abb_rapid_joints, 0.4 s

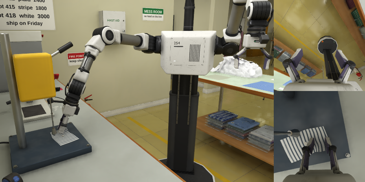R joints 106 30 68 -55 -22 75, 645 -582 49, 23 -34 -91, -83 -56 0, 35. L joints 150 0 95 0 -55 0, 563 247 358, 0 0 -100, 0 -100 0, 96. Torso joints 789. Camera 1484 -16 508, -94 -21 -27, -22 98 0
T_ROB_R: MoveAbsJ [106.2,29.7,68.1,-55.4,-22.2,75.3], vmax, fine, tool0;
T_ROB_R: g_MoveTo 34.7;
T_ROB_L: MoveAbsJ [150.0,-0.1,94.7,0.0,-55.2,0.0], vmax, fine, tool0;
T_ROB_L: g_MoveTo 96.0;
Set_torso [789.2];

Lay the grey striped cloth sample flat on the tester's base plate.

T_ROB_R: MoveAbsJ [106.2,30.6,68.7,-56.8,-21.7,76.0], vmax, fine, tool0;
T_ROB_R: g_MoveTo 43.7;
T_ROB_L: MoveAbsJ [150.0,-0.1,94.6,0.0,-55.2,0.0], vmax, fine, tool0;
